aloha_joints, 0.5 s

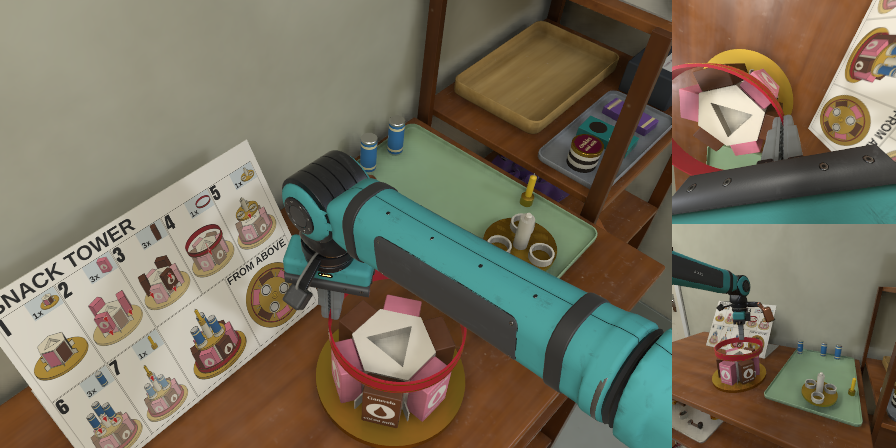R joints -3 6 94 0 80 56, 719 34 146, 0 0 -100, 80 60 -1, 2. Camera 305 364 918, 51 -42 -75, -64 -77 -1
[-0.053, 0.108, 1.642, -0.004, 1.392, 0.978, 0.02]

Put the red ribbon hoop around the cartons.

[-0.059, 0.106, 1.655, -0.004, 1.383, 1.009, 0.00]
